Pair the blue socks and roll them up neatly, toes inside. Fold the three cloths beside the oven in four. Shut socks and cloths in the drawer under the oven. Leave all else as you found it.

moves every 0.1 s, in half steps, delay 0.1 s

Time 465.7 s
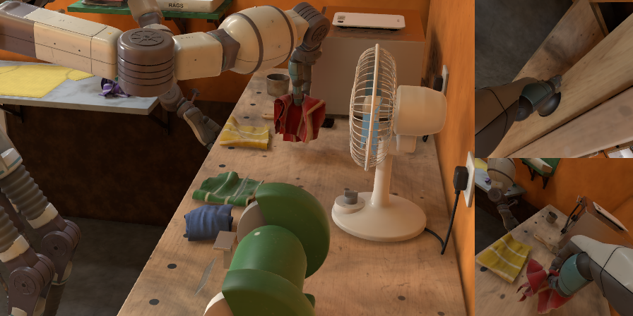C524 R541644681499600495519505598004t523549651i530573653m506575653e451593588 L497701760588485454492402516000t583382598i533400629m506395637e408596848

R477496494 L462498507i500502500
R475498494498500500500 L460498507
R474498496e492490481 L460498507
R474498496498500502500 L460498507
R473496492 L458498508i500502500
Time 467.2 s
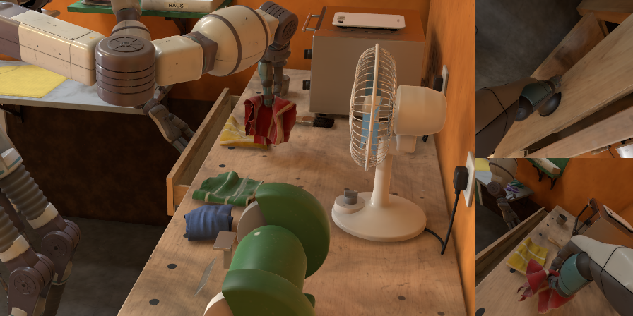C524 R520644677498600491519509598004t523549651i530573653m506575653e444591572 L468701765588486454492402516000t583382598i533399630m507395638e395591854

R478498496 L464498507
R478500496 L466498507
R482498496498500500500 L468498507
R482498498 L470498507
R484498497 L472498506i500503499
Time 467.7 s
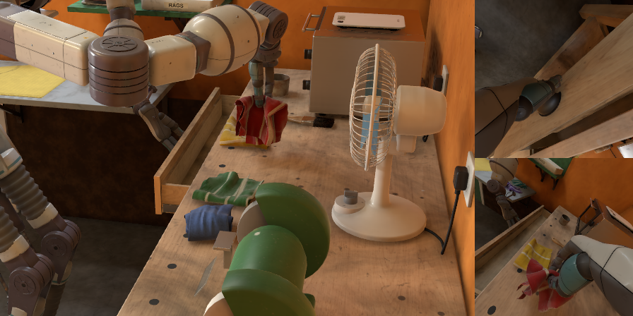C524 R515643676498600491519510598004t523549651i530573653m506575653e441591569 L460701767587486454492402516000t583382598i533399630m507395637e392590855

R486500497 L476498506
R488498497 L478498504
R490498497498500502500 L482498504
R492500499 L488498503i499503499
R496500500
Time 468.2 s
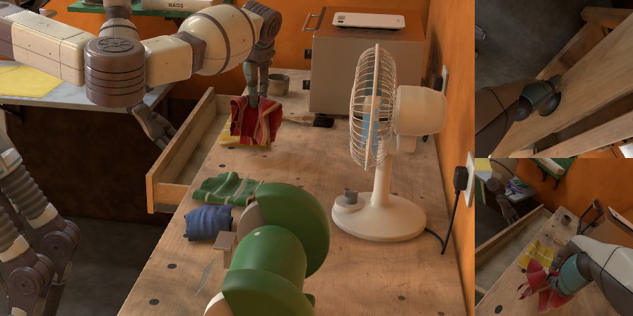C524 R512643675498599490519511598004t523549651i530573653m506575653e440591568 L455701768587486454492402516000t583382598i533399630m507395637e391589855

hold
hold
Lm499502499
hold
Li500504500
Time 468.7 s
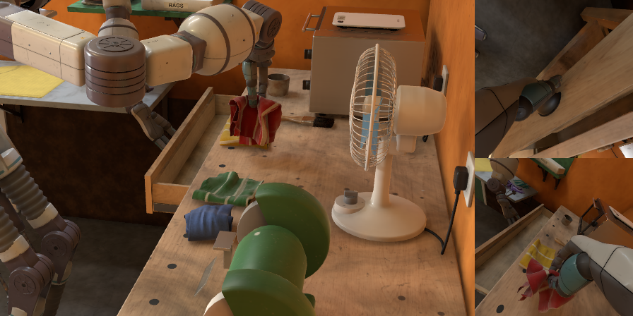C524 R512643675497599490519511598004t523549651i530573653m506575653e440591568 L455701768587486454492402516000t583382598i533399630m507395637e391589855

R500500500
hold
Lm500502499
R498500500500500498500
hold
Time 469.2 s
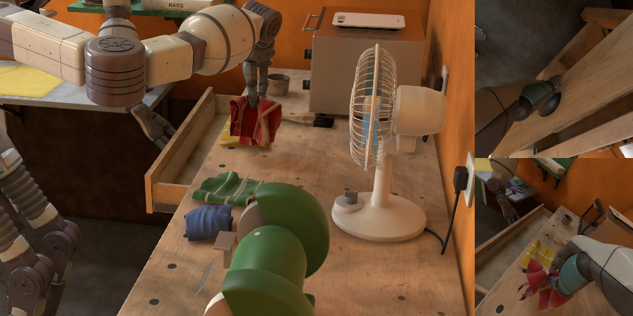C524 R512643675497599490519511598004t523549651i530573653m506575653e440591568 L455701768587486454492402516000t583382598i533399630m507395637e391589855

hold
hold
hold
Li500504499
Lm500501500
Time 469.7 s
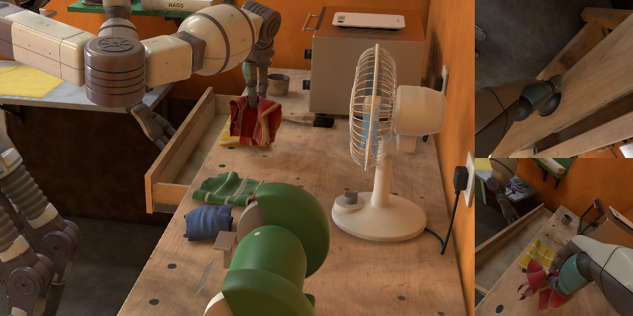C524 R512644675498599490519511598004t523549651i530573653m506575653e440591567 L455701768587486454492402516000t583382598i533399630m507395637e391589855

hold
R494498499 L496496500
R484496497 L492496501
R474496498 L490498503
R468496499e491494485 L488498503
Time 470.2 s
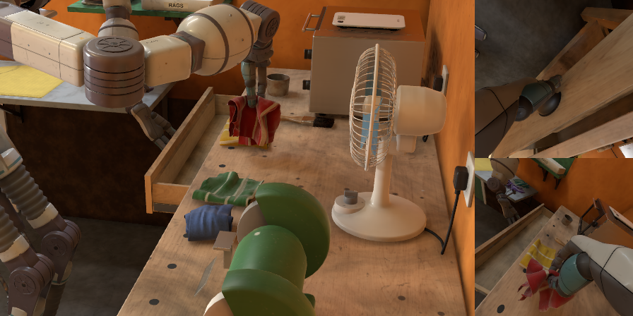C524 R510643675498599490519511598004t523549651i530573653m506575653e439591566 L454701768587486454492402516000t583382598i533399630m507395638e391589855

R464494499e489492483 L488496503
R460494499e486494481 L486496503
R454494500e484496479 L486496503m500502499
R450494500e484498479 L486498503
R448492500e484496479 L486498503
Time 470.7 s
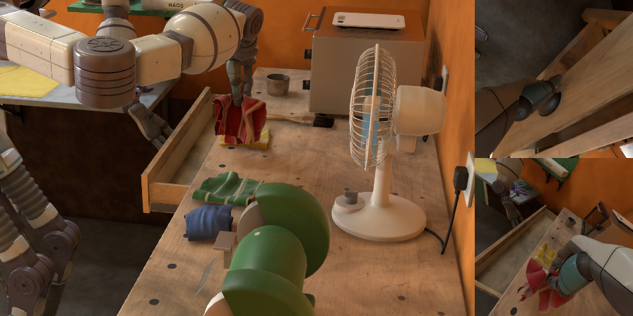C524 R499642675498599490519511598004t523549651i530573653m506575653e435589560 L452701768587485454492402516000t583382598i533399630m507395638e390588855

R444494503e484498481 L486496503
R442496505e482498479 L486496503
R440498505e482498481 L484496503
R438500505e484498481 L484498503
R436502507e484500481 L484498503i500505499
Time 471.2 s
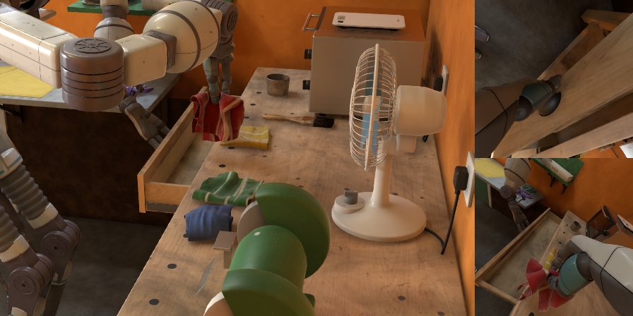C524 R484641676499599490519510598004t523549651i530573653m506575653e430588555 L449701769587485454492402516000t583382598i533399630m507395637e390588855

R437504509e487504487 L484496503
R439506511e489504489 L484496503
R441514511e491506491 L484496503
R445518511e494510495 L484496503
R451522512e494514497 L484496503
